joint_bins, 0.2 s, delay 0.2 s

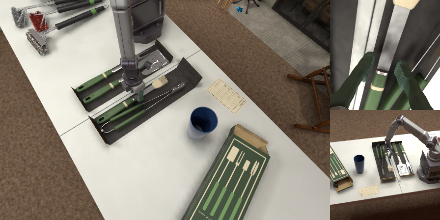R joints 36 60 102 -1 18 53, 336 -248 778, -1 0 -100, 100 3 -1, 36. Camera 678 -379 1465, -28 25 -93, 60 80 3

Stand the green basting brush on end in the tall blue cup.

131 131 122 128 131 125 91
